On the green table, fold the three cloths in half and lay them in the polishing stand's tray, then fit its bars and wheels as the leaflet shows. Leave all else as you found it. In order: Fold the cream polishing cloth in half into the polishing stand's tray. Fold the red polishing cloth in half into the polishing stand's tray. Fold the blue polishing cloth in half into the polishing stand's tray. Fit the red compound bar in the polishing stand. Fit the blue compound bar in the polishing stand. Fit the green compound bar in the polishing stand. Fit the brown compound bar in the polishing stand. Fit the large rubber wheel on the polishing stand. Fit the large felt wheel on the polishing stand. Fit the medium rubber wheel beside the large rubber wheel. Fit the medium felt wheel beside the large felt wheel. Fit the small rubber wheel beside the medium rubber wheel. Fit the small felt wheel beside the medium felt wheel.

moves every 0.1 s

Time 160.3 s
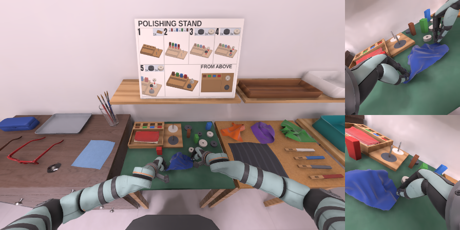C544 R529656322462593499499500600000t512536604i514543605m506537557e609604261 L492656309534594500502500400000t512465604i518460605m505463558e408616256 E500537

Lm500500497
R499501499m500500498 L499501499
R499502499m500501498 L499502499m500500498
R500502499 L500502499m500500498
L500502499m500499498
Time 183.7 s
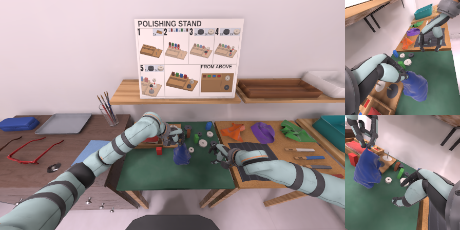C544 R547631312462593500499500600023t513514604i512564605m506537562e629582251 L511620321524594476431499428000t513461604i513449605m506463554e425605280 E500537

R503499498 L506522502501515500500t501496498i501505499
R502500498 L505526501500514500500t501495497i501506498
R500501498 L502526498500511500500t501493497i501508498m500500499
R499501499 L497523495500507500500t501491497i501509498
R497501500 L491521488500504500500t501493497i501507498
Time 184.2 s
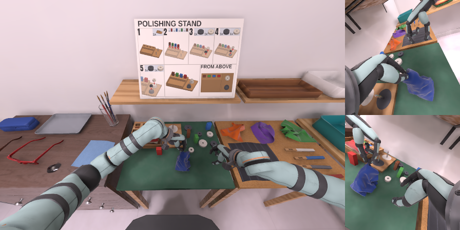C544 R549632311462593500499500600023t513514604i512564605m506537562e629582250 L513633322518594471415499447000t513462604i513450605m506463554e428608279 E500537

R495502500 L486520481t500496499i500503499
R494502500 L484517479t500495499i500504499
R493502500 L485516479m500500501e487513478
R492502500 L486515480i501504499
R491503501 L486514481i501505498
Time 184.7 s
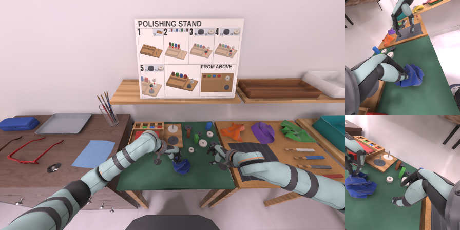C544 R546634312462593500499500600023t513514604i512564605m506537562e627586252 L505645311517594471414500449000t513461604i513449605m506463554e421615268 E500537

R491503501 L486512481
R491503501 L486511482
R490503501 L487511482
R490502501 L488511483
R490502500 L489509484
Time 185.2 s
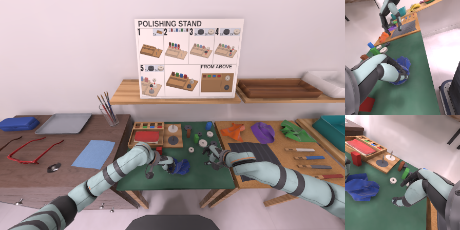C544 R541636313462593500499500600023t513514604i512564605m506537562e623591254 L499652301517594471414500449000t513461604i513449605m506463554e414618257 E500537

R490503500 L489508485
R490503501 L490508486
R491502501 L492507488
R495501500 L495504493
L498500497
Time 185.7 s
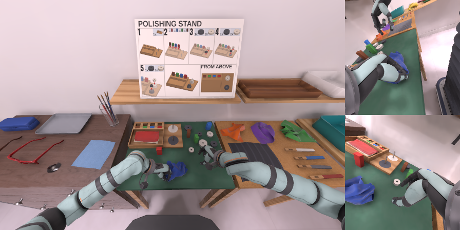C544 R536638314462593500499500600023t513514604i512564605m506537562e620595256 L494656295517594470414500449000t513461604i513449605m506463554e410619251 E500537

hold
R500498499
hold
hold
R497499499500496499500t500505500i500495500
R495499500501493498500
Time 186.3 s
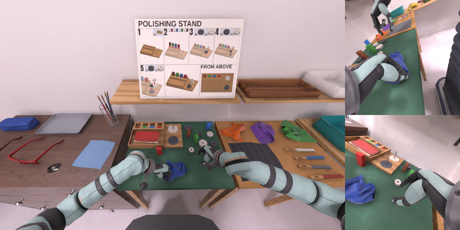C544 R536638314463593498495500600020t513516604i512562605m506537562e619595257 L494656295517594470414499449000t513461604i513449605m506463554e410619251 E500537

R494499500501491498500
R493499500501490499500t500504499i501496499
R493500500501489499500t500501500i500499500
R492500500501488498500t500503499i500496499
R491501500501488498500t501507499i501492499m500500498
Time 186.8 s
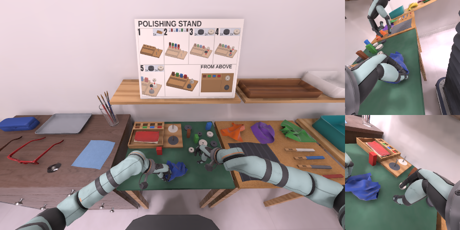C544 R532639314467594493475498597013t513521604i513557605m506537562e619592261 L494656295517594470414499449000t513461604i513449605m506463554e410619251 E500537

R491501500501487498500t500499500i500501500m500500501
R491502500501487498500t500498501
R490502500501487498500
R490503500500486498500e495490517
R490504500500486498500e494490517
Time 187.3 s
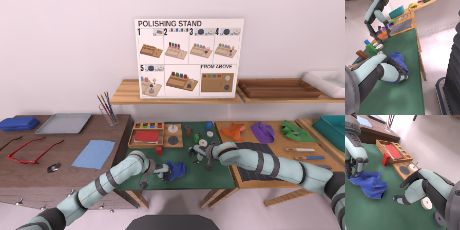C544 R527641314474596487451498587015t513520605i513558605m506537563e617588268 L494656295517594470414499449000t513461604i513449605m506463554e410619251 E500537

R490504500501486498500
R489504499501486498500
R489504499501486498500
R489504500501486498500
R490505500501487498500
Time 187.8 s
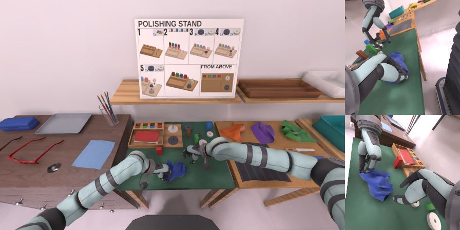C544 R522644314481597483431499572015t513520605i513558605m506537563e612585276 L494656295517594470414499449000t513461604i513449605m506463554e410619250 E500537

R490505499501487498500
R489505499502488498500
R489506499502489498500
R490507499501489499500
R493508499501490499500
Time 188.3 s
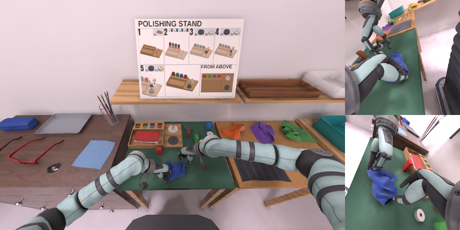C544 R516649314488598482415500553015t513520605i513558605m506537563e606584283 L494656295517594470414499449000t513461604i513449605m506463554e410619250 E500537

R496512499501493499500
R499514499501497500500
R500509498
R500502499500500500500
hold
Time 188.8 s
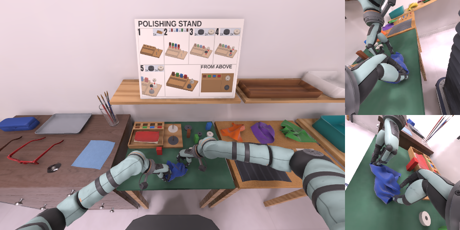C544 R515654314490598482413500549015t513520605i513558605m506537563e603587283 L494656295517594470414499449000t513461604i513449605m506463554e410619250 E500537

hold
R499500499t500504500i500499501
R498502499t500506500i500497501
R498503499t500506500i500496500
R499502499t500505500i500494500
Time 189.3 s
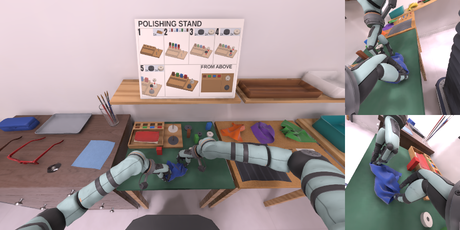C544 R515656314490598482413500549008t513525605i513556606m506537563e603587283 L494656295517594470414499449000t513461604i513449605m506463554e410619250 E500537

R499501499t500505500i501494500
Rt500505500i501495500
Rt500505500i501494500
Rt499505500i500494500
Rt500505500i500494500
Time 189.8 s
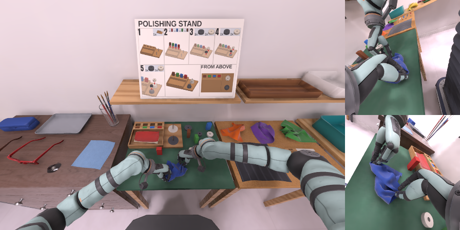C544 R515656314490598482413500549000t513531605i514548606m506537563e602588283 L494656295517594470414499449000t513461604i513449605m506463554e410619250 E500537

Rt500505500i501494499
Rt500506500i501494499
Rt500506500i501494499
Rt500507499
Rt500506499i500497499
